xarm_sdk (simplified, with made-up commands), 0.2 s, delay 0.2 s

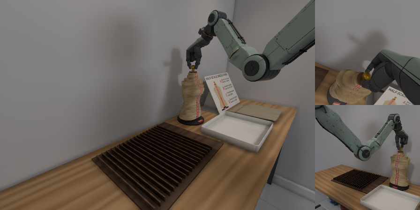R 651 -313 357, 0 -1 -100, 94 -35 1, 12, tips 20 34 148, 21 77 150, 8 54 76, -13 52 67. Camera 285 552 416, 57 -76 -31, -81 -59 -2
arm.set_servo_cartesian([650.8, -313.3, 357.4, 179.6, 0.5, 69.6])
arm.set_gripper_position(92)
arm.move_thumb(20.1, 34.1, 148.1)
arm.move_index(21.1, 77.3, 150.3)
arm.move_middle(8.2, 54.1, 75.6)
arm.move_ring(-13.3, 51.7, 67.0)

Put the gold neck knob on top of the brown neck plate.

arm.set_servo_cartesian([650.1, -313.9, 356.7, 179.5, 0.1, 28.0])
arm.set_gripper_position(0)
arm.move_thumb(21.7, 44.7, 145.5)
arm.move_index(22.5, 65.6, 147.1)
arm.move_middle(8.2, 54.2, 75.5)
arm.move_ring(-13.3, 51.2, 67.4)
